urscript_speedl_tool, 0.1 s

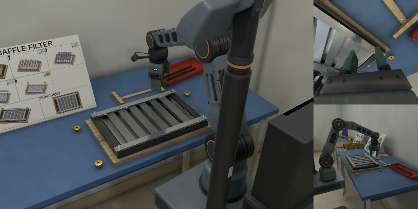R 10 676 1158, 0 100 -1, 22 1 98, 46. Base. Camera 766, 1 56 83, 100 -1 0

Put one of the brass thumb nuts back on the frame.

speedl(in_tool([-0.126, 0.192, 0.001, 0.00, -0.01, 1.77]), a=5)
rq_move(129)
set_base([0.000, 0.000, 0.00])
